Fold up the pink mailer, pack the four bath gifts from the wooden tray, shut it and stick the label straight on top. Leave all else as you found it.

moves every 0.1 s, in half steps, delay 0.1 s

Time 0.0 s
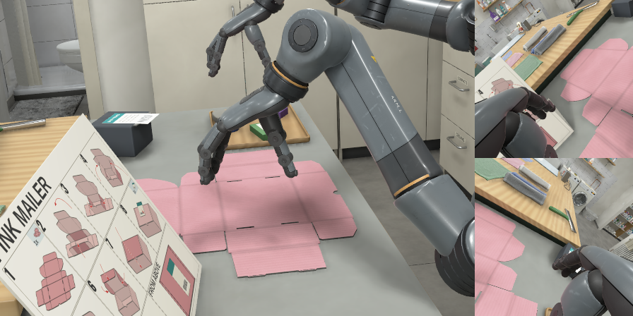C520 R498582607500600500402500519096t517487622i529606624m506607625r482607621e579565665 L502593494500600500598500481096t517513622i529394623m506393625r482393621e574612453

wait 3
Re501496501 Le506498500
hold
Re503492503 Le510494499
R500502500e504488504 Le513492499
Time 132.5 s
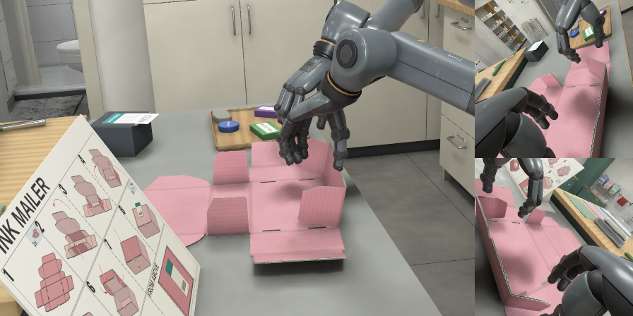C520 R531609589496600500413496450044t517517623i526577625m506577624r485577621e608549673 L530606535500600499569500428062t517492623i527412625m506415625r484415621e610569454

R510502505500548497500 L481504518501550499500
R511502506500548497500 L482506519500550500500
R510502507500550497500 L485514519500550500500
R510502507499550499500 L489520518501550499500
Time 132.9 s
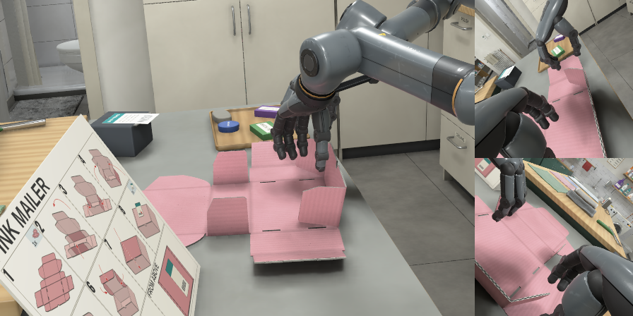C520 R534609591498600501401498486044t517516623i526577625m506577624r485577621e616560665 L526607540499600499536500407060t517492623i527415625m506415625r484415621e595563452

R511502506499548499500e514540457 L492526518501550499500
R510502505500548497500e507536455 L495526515500544500500
R510502505500548497500e506538451 L498516510500526500500
R510502505500548497500e506536448 L500506503
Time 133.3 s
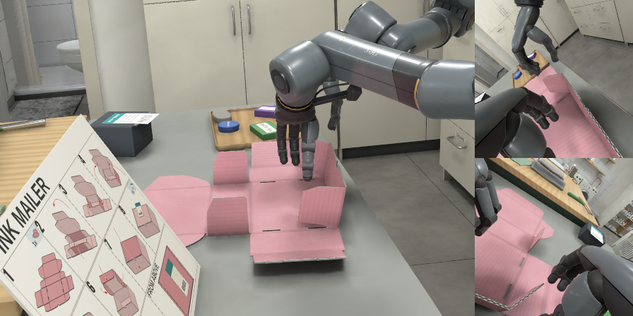C520 R536609592499600500403499524044t517516623i526577625m506577624r485577621e620569655 L525612544500600500503500400060t517492623i527415625m506415625r484415621e584559455

R511502506500548497500e505534446
R510500505499544499500e502528449 L501500499500500500500
R506502503500528497500 L500500500
hold
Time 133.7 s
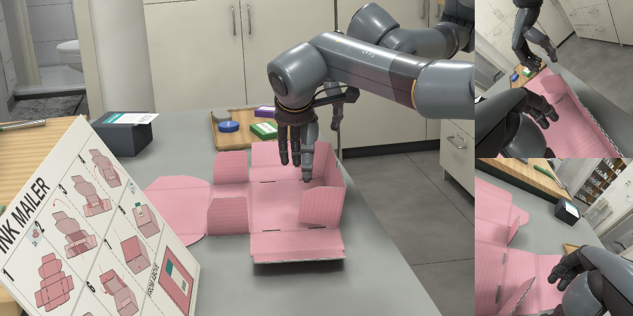C520 R538610593500600499417500555044t517516623i526577625m506577624r485577621e622576644 L525612544500600500501500400060t517492623i527415625m506415625r484415621e583559456

hold
hold
R501508499 L501520501
R501518499 L500542503500502500500
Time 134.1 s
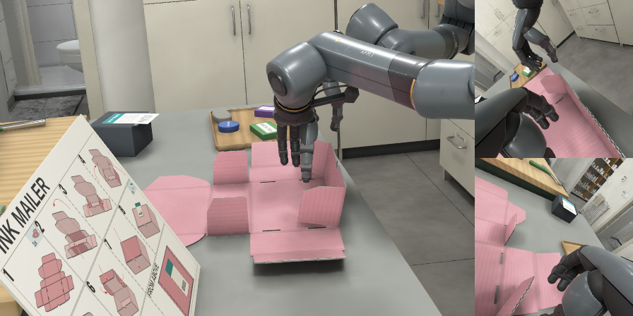C520 R538610593500600500418501557044t517516623i526577625m506577624r485577621e621577643 L525612544500600500501500400060t517492623i527415625m506415625r484415621e583559456

R503524500500502500500 L499554501
R501526501 L497556503500502500500
R501526501 L500552503500502500500
R504526502 L500540503500502500500
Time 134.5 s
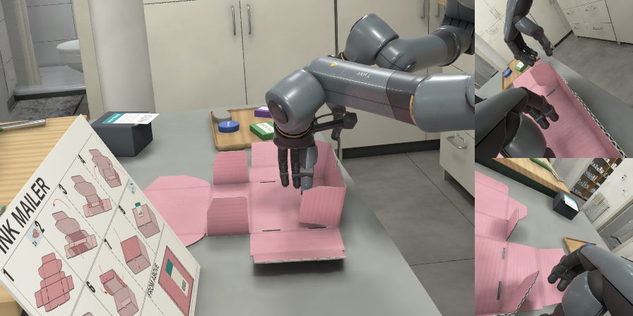C520 R538615593500600500418500557044t517516623i526577625m506577624r485577621e623577642 L525625544500600500500500400060t517492623i527415625m506415625r484415621e584562459

R504526502500502500500 L500530500
R503526500 L500524500
R501524501 L500522500
R501520501 L500528497
